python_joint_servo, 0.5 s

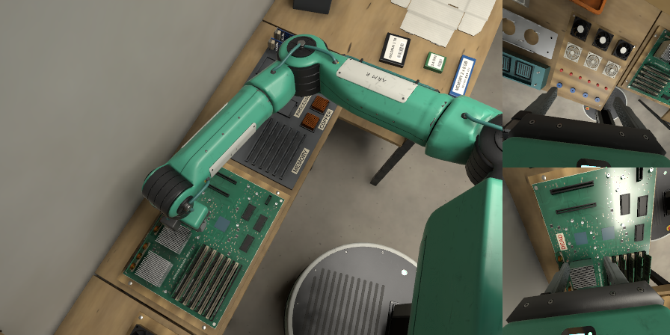R joints 73 25 -80 93 -105 94 -11, 598 -69 77, -1 0 -100, -97 22 1, 66. L joints 92 65 -83 115 95 -98 51, 511 334 224, 0 0 -100, 0 -100 0, 110. Torso joints 635. Base. Camera 399 97 981, 10 -33 -94, -96 -27 0
right.servo_j([1.278, 0.431, -1.390, 1.616, -1.831, 1.640, -0.192])
right.gripper.move(0.066)
left.servo_j([1.604, 1.129, -1.441, 2.007, 1.650, -1.709, 0.884])
left.gripper.move(0.110)
torso.move(0.635)
base.move(0.000, 0.000, 0.000)

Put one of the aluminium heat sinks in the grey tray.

right.servo_j([1.282, 0.312, -1.406, 1.465, -1.854, 1.611, -0.220])
left.servo_j([1.605, 1.129, -1.441, 2.008, 1.651, -1.709, 0.886])
